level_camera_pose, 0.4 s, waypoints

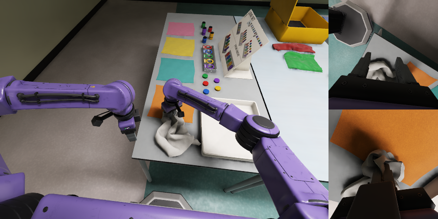R 38 656 429, 0 100 1, 82 -1 57, 9. L -128 516 267, 0 100 0, -24 0 97, 61. Base. Head 6 54. Camera 683, 0 81 58, 100 0 0
R509664357500600501582499557009 L468629317500600500476500597061 B500500500 E500500

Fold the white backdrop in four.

R510658357500600500582500557005
